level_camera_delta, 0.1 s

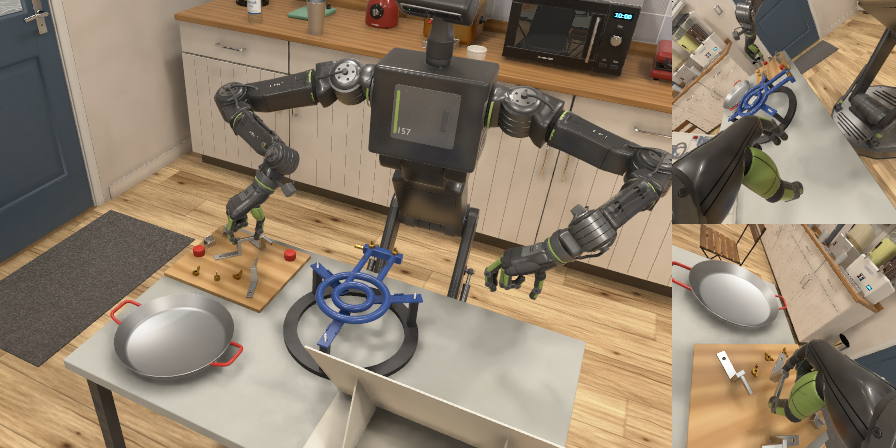R -195 858 1207, 0 100 0, -92 0 -40, 25, tips 15 19 124, 14 74 125, 6 44 63, -10 41 57, -22 41 51. L 405 802 970, 1 100 4, 94 1 -35, 66, tips 15 -6 124, 23 -87 125, 6 -87 125, -10 -40 66, -22 -39 60. Base. Camera 967, 2 56 83, 100 -3 0

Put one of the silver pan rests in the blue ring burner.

R535480459500487500485t501515498i502485497m500500500r500500500l500500500 L500500500500500500501t500500500i500500500m500499500r500500500l501500500 B500500500
